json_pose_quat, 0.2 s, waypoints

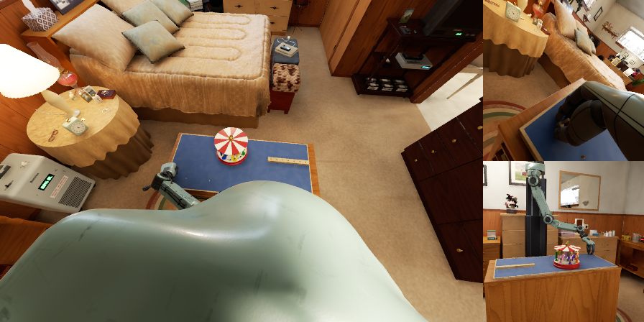R 286 566 794, 4 4 -100, 81 59 5, 13, tips 19 36 150, 31 68 150, 8 68 150, -13 49 80. Base. Head 21 62. Camera 68 22 1727, 45 17 -88, 37 -93 0
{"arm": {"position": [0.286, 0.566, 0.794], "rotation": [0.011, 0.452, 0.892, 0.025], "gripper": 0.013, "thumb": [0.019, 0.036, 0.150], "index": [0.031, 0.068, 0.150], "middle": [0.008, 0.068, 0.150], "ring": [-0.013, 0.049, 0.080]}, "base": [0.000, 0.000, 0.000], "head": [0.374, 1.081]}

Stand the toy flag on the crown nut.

{"arm": {"position": [0.288, 0.566, 0.791], "rotation": [0.012, 0.452, 0.892, 0.027], "gripper": 0.000, "thumb": [0.020, 0.048, 0.149], "index": [0.031, 0.062, 0.150], "middle": [0.008, 0.062, 0.150]}, "head": [0.372, 1.081]}
